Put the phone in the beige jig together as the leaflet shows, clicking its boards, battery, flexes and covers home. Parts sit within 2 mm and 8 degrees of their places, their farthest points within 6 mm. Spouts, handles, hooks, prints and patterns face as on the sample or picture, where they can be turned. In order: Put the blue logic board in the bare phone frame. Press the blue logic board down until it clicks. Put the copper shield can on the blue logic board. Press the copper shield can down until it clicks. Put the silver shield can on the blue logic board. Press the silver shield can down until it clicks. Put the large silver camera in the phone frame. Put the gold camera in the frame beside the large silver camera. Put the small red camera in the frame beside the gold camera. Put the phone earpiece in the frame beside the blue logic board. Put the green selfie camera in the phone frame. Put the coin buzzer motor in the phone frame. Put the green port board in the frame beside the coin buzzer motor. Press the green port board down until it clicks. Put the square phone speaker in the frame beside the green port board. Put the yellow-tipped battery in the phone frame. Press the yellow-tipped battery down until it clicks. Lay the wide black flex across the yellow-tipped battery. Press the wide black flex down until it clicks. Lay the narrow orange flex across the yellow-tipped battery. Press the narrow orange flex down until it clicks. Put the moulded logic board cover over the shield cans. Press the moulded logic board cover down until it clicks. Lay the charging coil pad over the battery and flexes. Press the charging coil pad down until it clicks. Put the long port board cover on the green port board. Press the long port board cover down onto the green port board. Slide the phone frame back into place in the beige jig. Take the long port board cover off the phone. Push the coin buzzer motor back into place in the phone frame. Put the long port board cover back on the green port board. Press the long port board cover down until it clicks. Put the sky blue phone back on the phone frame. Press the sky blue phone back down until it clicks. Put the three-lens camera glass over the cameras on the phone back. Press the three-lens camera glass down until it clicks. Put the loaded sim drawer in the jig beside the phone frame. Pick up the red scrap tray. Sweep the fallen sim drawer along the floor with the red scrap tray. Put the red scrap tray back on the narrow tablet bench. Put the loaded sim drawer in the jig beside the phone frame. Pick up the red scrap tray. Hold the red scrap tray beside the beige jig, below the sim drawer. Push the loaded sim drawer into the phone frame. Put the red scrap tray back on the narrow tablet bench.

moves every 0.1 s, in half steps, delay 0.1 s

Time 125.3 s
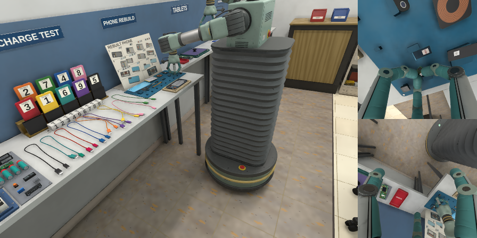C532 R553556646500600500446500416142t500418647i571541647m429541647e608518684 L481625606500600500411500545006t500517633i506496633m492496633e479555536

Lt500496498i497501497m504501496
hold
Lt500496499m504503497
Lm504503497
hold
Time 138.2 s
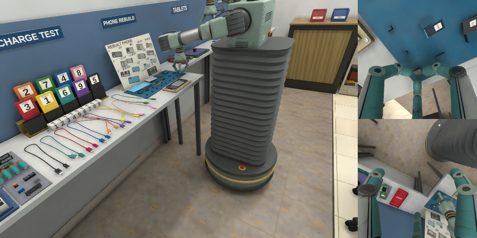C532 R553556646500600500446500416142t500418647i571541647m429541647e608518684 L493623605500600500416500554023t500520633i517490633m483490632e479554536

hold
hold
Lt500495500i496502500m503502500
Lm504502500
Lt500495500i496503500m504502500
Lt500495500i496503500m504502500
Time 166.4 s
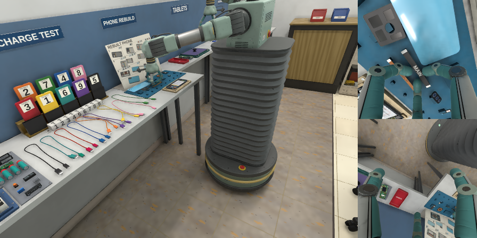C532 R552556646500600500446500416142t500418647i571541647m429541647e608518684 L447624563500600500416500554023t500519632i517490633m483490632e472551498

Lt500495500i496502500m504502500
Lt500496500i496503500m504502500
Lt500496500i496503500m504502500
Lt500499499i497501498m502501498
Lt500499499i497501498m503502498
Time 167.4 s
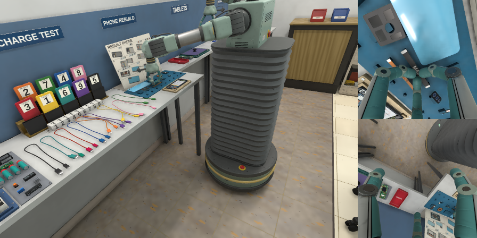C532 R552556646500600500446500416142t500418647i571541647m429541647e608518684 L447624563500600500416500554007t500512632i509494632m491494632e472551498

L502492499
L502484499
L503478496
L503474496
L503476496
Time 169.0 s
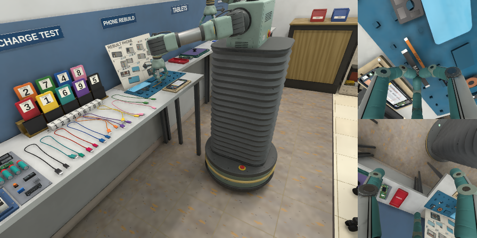C532 R552556646500600500446500416142t500418647i571541647m429541647e608518684 L458618560499600500416499554007t500512632i509494632m491494632e472548491

L612504475
L601510476
L587510480499498498500
L567508484
L549506489
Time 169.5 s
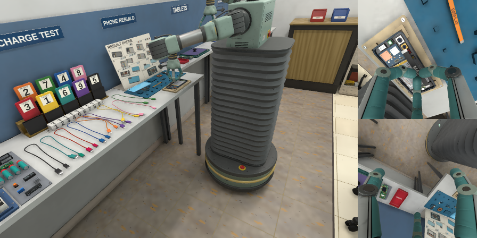C532 R553556646500600500446500416142t500418647i571541647m429541647e608518684 L483619555499600500416499554007t500512632i509494632m491494632e473551486

L527502495
L511500496
hold
hold
L502498499
hold
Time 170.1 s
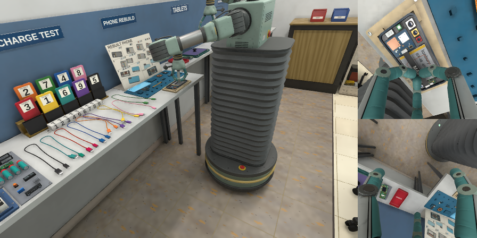C532 R552556646500600500446500416142t500418647i571541647m429541647e608518684 L491620553500600500415500553007t500512632i509494632m491494632e474552486

hold
L502504499
L502510499
L502512499
L500508500
L502504499
hold
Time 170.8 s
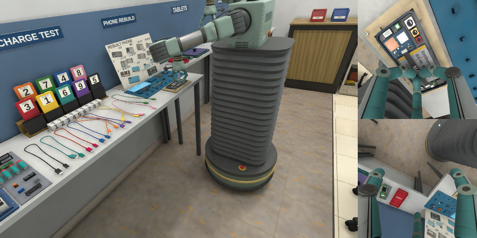C532 R552556646500600500446500416142t500418647i571541647m429541647e608518684 L491622554500600500415500553007t500512632i509494632m491494632e474554486

hold
hold
Li499501499
Lt500501500i502500500m498500500
Lt500507501i507497501m493497501
Lt500510501i510495501m490495501
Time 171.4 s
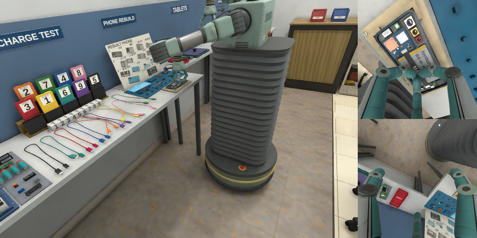C532 R552556646500600500446500416142t500418647i571541647m429541647e608518684 L491623554500600500415500553008t500512632i510494632m490494632e474554486

Lt500510501i509495501
Lt500505500
hold
hold
hold
L502490499
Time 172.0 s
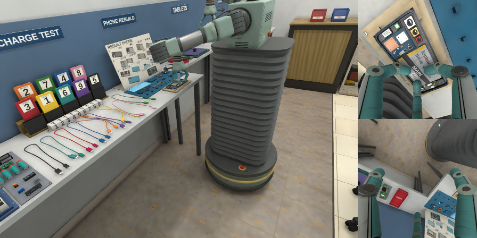C532 R552556646500600500446500416142t500418647i571541647m429541647e608518684 L491623554500600500415500553029t500523633i520489633m481489633e474554486

L502480499
L502472499
L501470497
hold
L502490499
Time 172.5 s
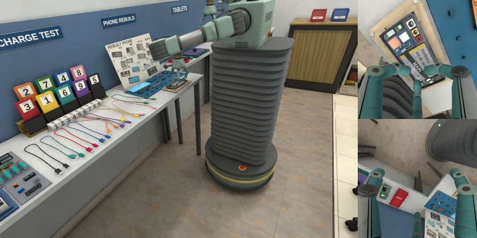C532 R553556646500600500446500416142t500418647i571541647m429541647e608518684 L491618553500600500415500553029t500523633i520489633m481489633e474552486

L502496499
hold
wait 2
L499496498503492501500t500507500i507496500m493496500
L495494496504482500500t500511504i514492508m486492508
L490492494507470501500t500517512i518490514m481489514
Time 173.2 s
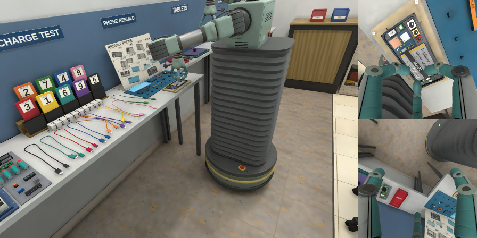C532 R552556646500600500446500416142t500418647i571541647m429541647e608518684 L490617553500600501414499551036t500526633i523487633m478487633e474551486

L486490492510460501500t500516513m486492512
L482488492513450502500i507496506
L479488491515442503500
L479486491515438506500
L481486490516438507500
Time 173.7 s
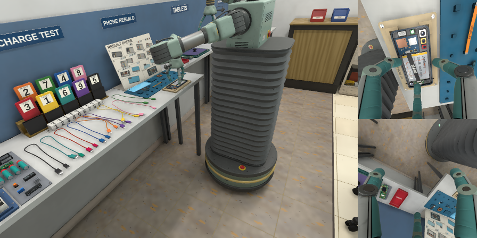C532 R552556646500600500446500416142t500418647i571541647m429541647e608518684 L486615552497599510401495516074t500544647i539478647m461477647e476553478

L479486491514438508500
L481486490512440509500
L482486492510444510500
L485488494508452510500
L488492495507464508500
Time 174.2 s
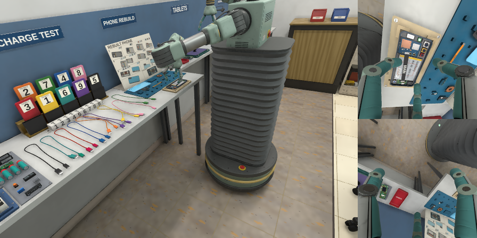C532 R552556646500600500446500416142t500418647i571541647m429541647e608518684 L481613550483597515406489467074t500545647i539478647m461477647e478556473

L494496497505474504500
L498506496502486504500
L501514497
L502520499
L502520499
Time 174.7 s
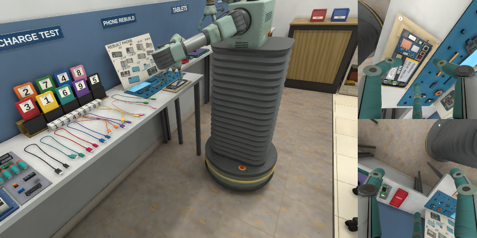C532 R552556646500600500446500416142t500418647i571541647m429541647e608518684 L479614550478597514413487453074t500545647i539478647m461477647e479557473

hold
L502504499
hold
hold
L496498502
L494498506
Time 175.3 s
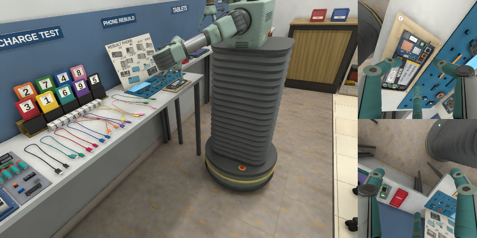C532 R553556646500600500446500416142t500418647i571541647m429541647e608518684 L479616550478597514413487453073t500545647i539478646m461477647e479559473

L492498507
L492500507
hold
L498498501
L501486497i498500501
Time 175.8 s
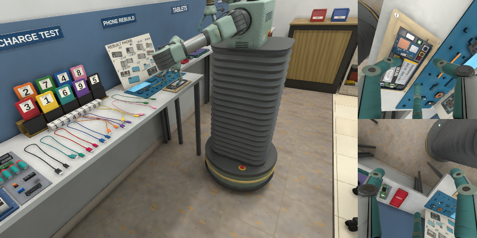C532 R553556646500600500446500416142t500418647i571541647m429541647e608518684 L478616551478597514413487453075t500545647i541477646m461477647e479559474

L504474495
L505464497i499500500
L505466497e492476502
L504474498
hold
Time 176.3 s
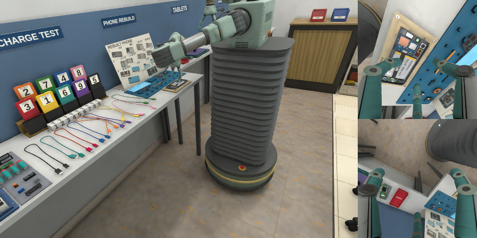C532 R552556646500600500446500416142t500418647i571541647m429541647e608518684 L478610551478597514413487453074t500545647i539477647m461477647e478556473

L502496499
hold
hold
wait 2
L519498506498500492500
L535500513496500484500
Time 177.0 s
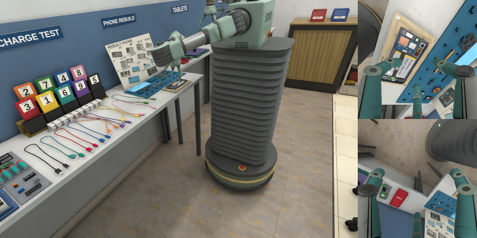C532 R552556646500600500446500416142t500418647i571541647m429541647e608518684 L478610551478597514413487453074t500545647i539477647m461477647e478555473

L548502517495500478500
L554504519495500475500
L556506519495502473500
L556506519494502472500
L556508519494502472500
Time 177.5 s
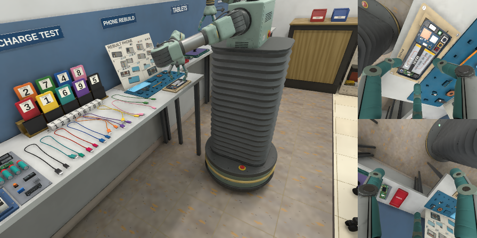C532 R552556646500600500446500416142t500418647i571541647m429541647e608518684 L489611554494599510411500454074t500545647i539477647m461477647e476557480

L552512520495500475500
L539520513497500481500
L523526508
L510524501
L504520498
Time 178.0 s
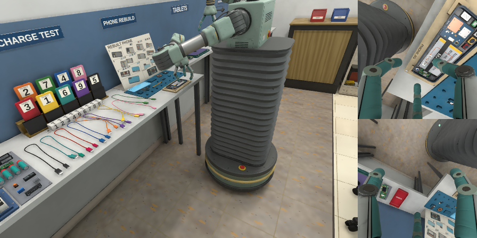C532 R552556646500600500446500416142t500418647i571541647m429541647e608518684 L500616558512599506412514454074t500545647i539477647m461477647e477563486

L501516497
L501518497
L504520498
L504524498501502497500t500503501
L504524500
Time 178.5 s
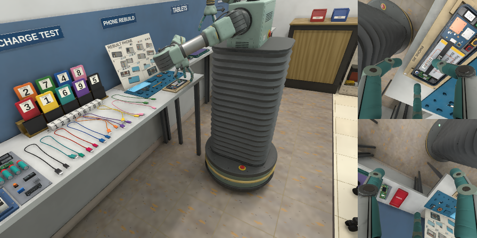C532 R553556646500600500446500416142t500418647i571541647m429541647e608518684 L500618558510599506412512454072t500543645i539477647m461477647e477564486

L504522500t500504502
L504510500t500505503
L502498499
L502488499t500505503
L502480499t500505502
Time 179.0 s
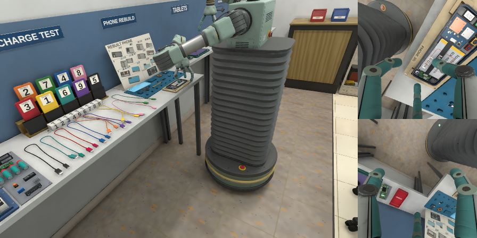C532 R553556646500600500446500416142t500418647i571541647m429541647e608518684 L500618558510599505412511454073t500544647i539477647m461477647e477564487

L501482497
Lt500499499
Lt500497499
L502496499
hold
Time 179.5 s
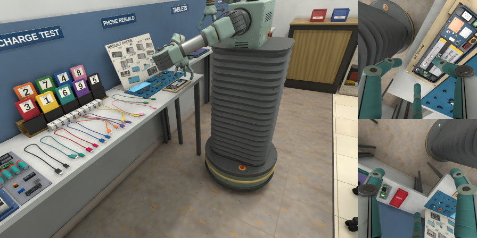C532 R553556646500600500446500416142t500418647i571541647m429541647e608518684 L500615558512599507412514455074t500546647i539477647m461477647e477563486

L500496500t500496496i496502496m504502496
L488492500t500491492i490506487m510506488
L474486498499500503500t500488488i490506487m511506487
L446490498497500504500t500489489i491506490m509506490
L422500499497500506500t500491493i491506496m509505496
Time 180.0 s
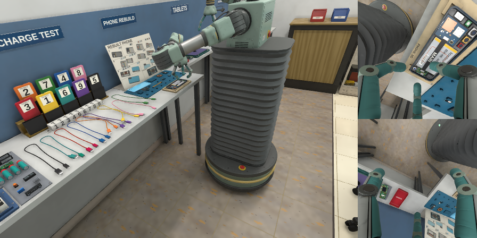C532 R553556646500600500446500416142t500418647i571541647m429541647e608518684 L496614558511599506412513455050t500534637i528483635m472484635e476562486

L397508499495500507500i491505499m509505499
L385510499496500509500t500497500i490506500m510506500
L379510500496500509500t500496500i496502500m505503500
L381512499497500511500t500495500i496503500m504503500
L391512501497500511500t500493500
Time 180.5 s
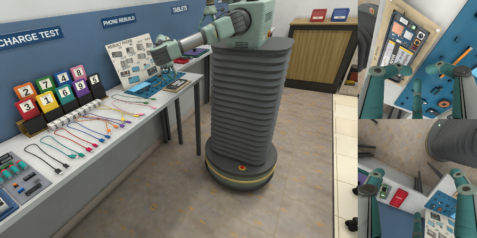C532 R552556646500600500446500416142t500418647i571541647m429541647e608518684 L471616558506600503411507454027t500525633i517490633m483490633e475557486

L406512499496500509500t500495500i498501500
L427508499497498506500t500496500
L447504499498500505500t500500499i498501499m502501499
L472502499t500499499i497502498m504502498
L490500499499500503500i498501499m502500499
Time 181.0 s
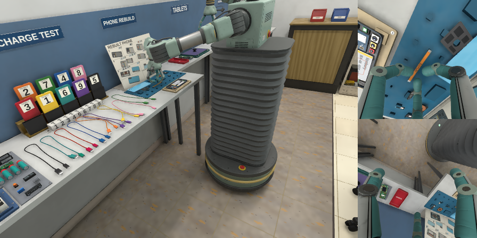C532 R552556646500600500446500416142t500418647i571541647m429541647e608518684 L453619558501600500411501454020t500519633i515491633m485492633e473555491

L502498499t500498499i498501499m502501499
Lt500498501i502499501m498499501
Li502499501m498499501
hold
hold
L502510499
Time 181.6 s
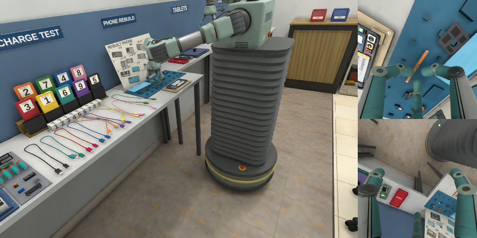C532 R552556646500600500446500416142t500418647i571541647m429541647e608518684 L451619558500600500411500454018t500517633i515492632m486492632e473555491

L503522501
L504526500
L504522500
hold
hold
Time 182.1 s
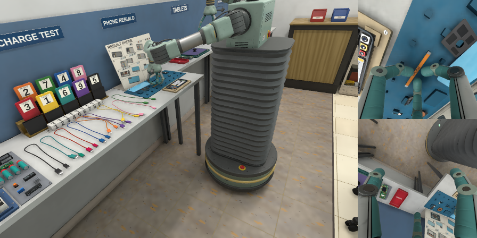C532 R552556646500600500446500416142t500418647i571541647m429541647e608518684 L452623559500600500411500454018t500517633i515492632m485492633e474557492

hold
Lt500495499i497502500m504502500
Li496502500
Lt500495500i496502500m504503500
Lt500496500i496502500m504503500
Lt500496500i496502500m504503500
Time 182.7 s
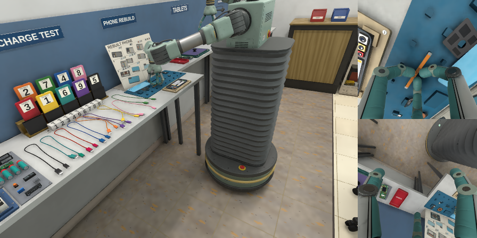C532 R552556646500600500446500416142t500418647i571541647m429541647e608518684 L452624559500600500411500454011t500513632i512493632m488493633e474558492

Lt500496500i496502500m505502500
Lt500496500i496502500m505502500
Lt500495500i500500499m505502500
Lt500498498i496502497m503502497
Lt500497497i495503496m505503496
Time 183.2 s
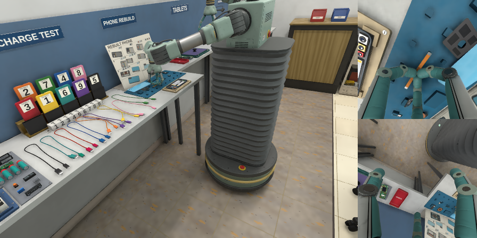C532 R552556646500600500446500416142t500418647i571541647m429541647e608518684 L452624559500600500411500454001t500508634i509495634m493496634e474558492

Li494503497
hold
L502498499
hold
hold
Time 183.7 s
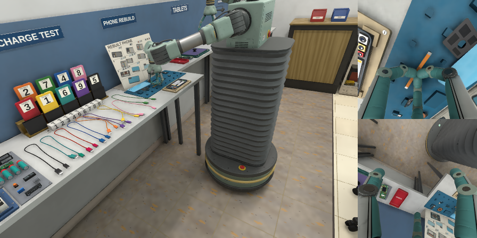C532 R552556646500600500446500416142t500418647i571541647m429541647e608518684 L452624559500600500411500454001t500508633i509495633m493497633e474558492

L502496499
L502492499
L502484499
L501478497
L501474497
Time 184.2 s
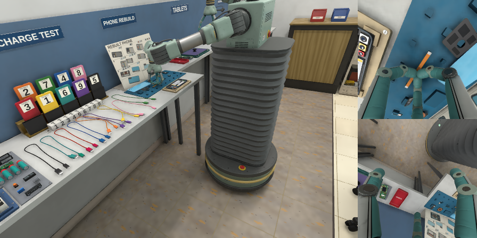C532 R552556646500600500446500416142t500418647i571541647m429541647e608518684 L452623559500600500411500454001t500508633i509495633m493497633e474557492

L502474499
L502482499500502500500
hold
hold
hold
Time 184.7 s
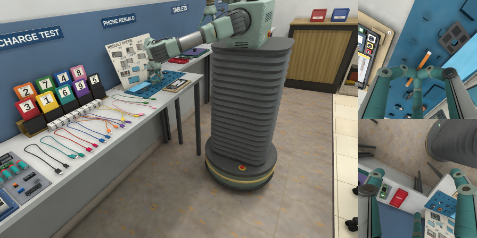C532 R553556646500600500446500416142t500418647i571541647m429541647e608518684 L452619558500600500411500454001t500508633i509495633m493497633e473555491

L513490499
L530484497
L555484493
L577490490
L598498487
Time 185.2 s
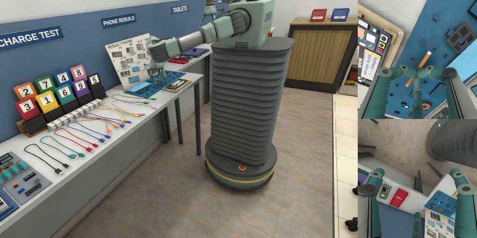C532 R552556646500600500446500416142t500418647i571541647m429541647e608518684 L458617558500600500411500455001t500508633i509495633m493497633e474554490

L610504488
L605510488500502500500
L594510489
L573510492
L552506494
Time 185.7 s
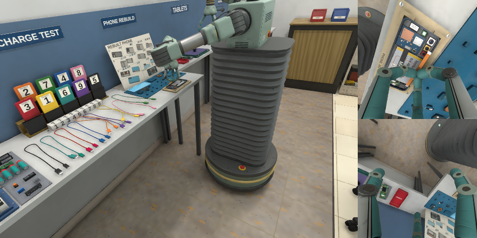C532 R553556646500600500446500416142t500418647i571541647m429541647e608518684 L481619555499600500411499455001t500508633i509495633m493497633e475558485

L529504495
L512500498
hold
hold
hold
hold
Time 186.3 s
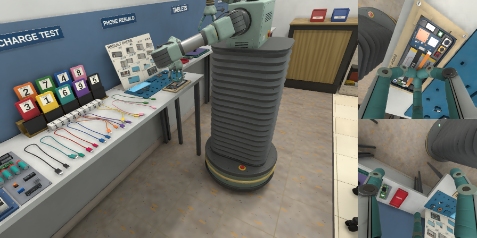C532 R552556646500600500446500416142t500418647i571541647m429541647e608518684 L486620555500600500411500455001t500508633i509495633m493497633e476560486

hold
L502502499
L502508499
L502510499
L500508500
hold
L502502499
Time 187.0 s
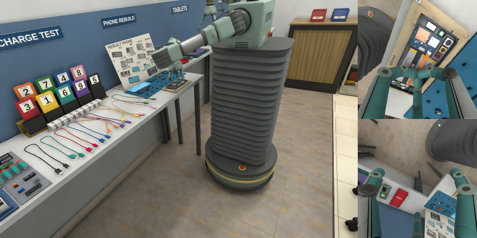C532 R552556646500600500446500416142t500418647i571541647m429541647e608518684 L486622555500600500411500455001t500508633i509495633m493497633e476561486

hold
hold
L502498499
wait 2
Lt500498499i496502498m503501498
Lt500504500i501499499m497498499
Lt500511500i507496499m491494499
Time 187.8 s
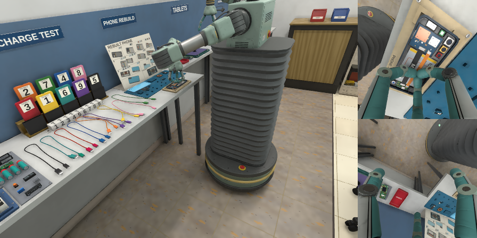C532 R552556646500600500446500416142t500418647i571541647m429541647e608518684 L486622555500600500411500455001t500508633i509495633m493497633e476561486

Lt500513501i509494500m489493500
Lt500509500i510494500m491494500
Li505497500
Li502499500
hold
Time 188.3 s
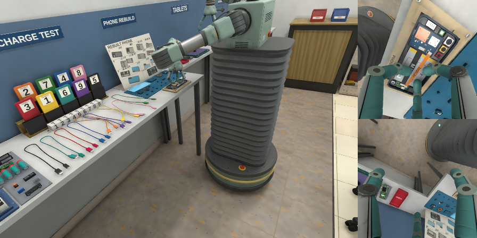C532 R552556646500600500446500416142t500418647i571541647m429541647e608518684 L486622555500600500411500455026t500521633i518489632m482490632e476561486

L502492499
L502484499
L502476499
L501472497
L501474497
hold
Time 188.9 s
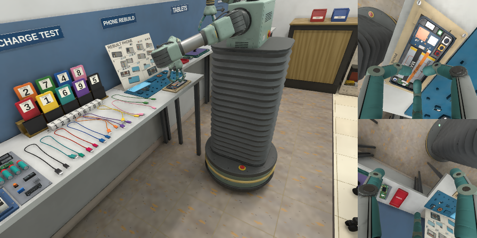C532 R552556646500600500446500416142t500418647i571541647m429541647e608518684 L486619555500600500411500455026t500521633i518489632m482489632e476560486

hold
L502498499
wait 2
L507486501501500497500t500508500i507496500m493496500
L514476504503500496500t500513503i514492507m486492507
L528476510505500493500t500517510i520489514m480489514
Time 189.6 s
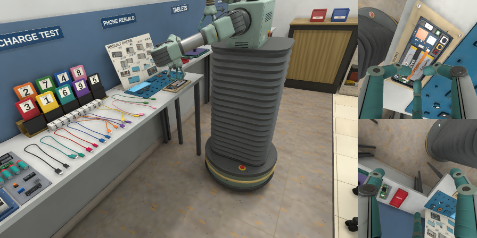C532 R552556646500600500446500416142t500418647i571541647m429541647e608518684 L486617555500600500411500455026t500521633i518489632m482489632e475558486

L537488514507500487500t500516513
L544498514507500484500
L543502515507500484500
L534506511506500490500
L522512506503500494500
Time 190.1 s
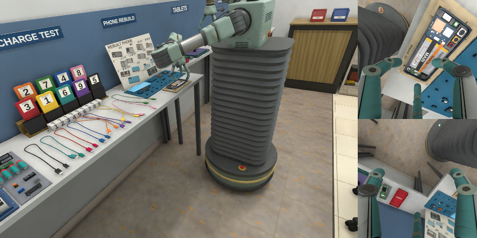C532 R553556646500600500446500416142t500418647i571541647m429541647e608518684 L495615559510599505411511455073t500543647i539478646m461478646e476561487

L510516501t500502499
L504516500
L504516498t500501500
L503516496
L503520496t500501501
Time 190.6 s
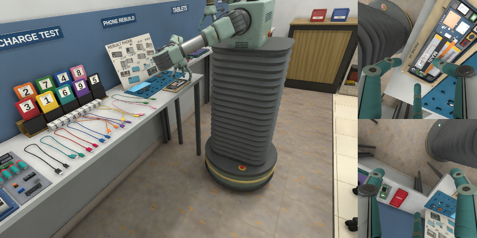C532 R553556646500600500446500416142t500418647i571541647m429541647e608518684 L497617560512599506412514455074t500544646i539478646m461478646e477564487

L504524498
L504524498
Lt500503502
L504510498t500504503
L504498498
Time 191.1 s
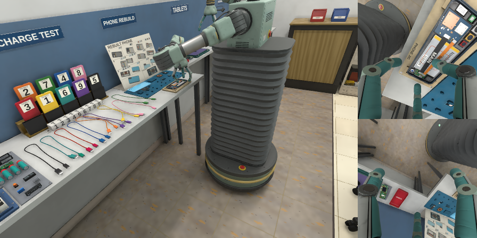C532 R553556646500600500446500416142t500418647i571541647m429541647e608518684 L497618560509599506411511455073t500543645i539478646m461478646e477564488

L504488498t500505503
L502482499
L501482497t500504501
Lt500499499
hold
